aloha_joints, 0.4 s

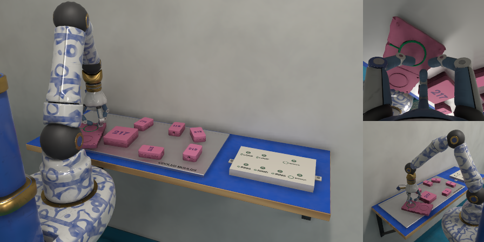R joints -11 21 15 112 -6 48 95, 438 160 32, -1 0 -100, 39 -92 0, 25, tips 0 -26 133, 16 9 133, -15 8 133. Torso joints 424. Base. Camera -583 -606 584, 85 33 -40, 36 -93 0
[-0.184, 0.362, 0.253, 1.963, -0.113, 0.840, 1.666, 0.18, 0.000, -0.026, 0.133, 0.016, 0.009, 0.133, -0.015, 0.008, 0.133, 0.424, 0.000, 0.000, 0.000]

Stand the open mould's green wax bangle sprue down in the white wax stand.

[-0.184, 0.370, 0.251, 1.969, -0.116, 0.826, 1.665, 0.11, 0.000, -0.018, 0.133, 0.013, 0.008, 0.132, -0.013, 0.007, 0.132, 0.424, 0.000, 0.000, 0.000]
